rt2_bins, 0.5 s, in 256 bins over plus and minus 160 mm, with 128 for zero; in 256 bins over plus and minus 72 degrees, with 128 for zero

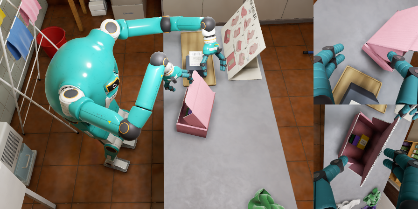R 518 -10 283, 33 25 -91, 77 49 41, 70, tips 0 -44 146, 12 43 147, -12 43 146. L 647 175 198, 29 -53 -80, -76 -63 15, 86, tips 0 52 145, 12 -50 147, -12 -51 147. Base. Camera 706 -810 1386, -21 51 -84, 96 27 -7

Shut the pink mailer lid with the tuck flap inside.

0 143 173 127 137 175 89 113 128 128 128 128 128 128 128 128 128 150 54 92 108 173 136 81 128 128 128 128 128 128 128 128 128 128 128 128
